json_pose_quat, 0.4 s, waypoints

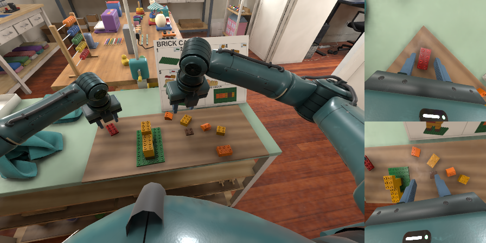R 489 -82 870, 33 6 -94, 17 -98 -1, 47. L 563 202 773, 29 16 -94, 48 -88 -1, 47. Base. Camera 109 -13 1205, 68 -12 -72, -17 -99 0
{"right": {"position": [0.489, -0.082, 0.870], "rotation": [0.018, -0.981, -0.085, -0.172], "gripper": 0.047}, "left": {"position": [0.563, 0.202, 0.773], "rotation": [0.044, -0.956, -0.242, -0.162], "gripper": 0.047}, "base": [0.000, 0.000, 0.000]}

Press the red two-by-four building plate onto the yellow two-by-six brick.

{"right": {"position": [0.500, -0.165, 0.850], "rotation": [0.017, -0.981, -0.089, -0.171]}, "left": {"position": [0.563, 0.202, 0.774], "rotation": [0.040, -0.956, -0.243, -0.163], "gripper": 0.048}, "base": [0.001, 0.001, 0.000]}
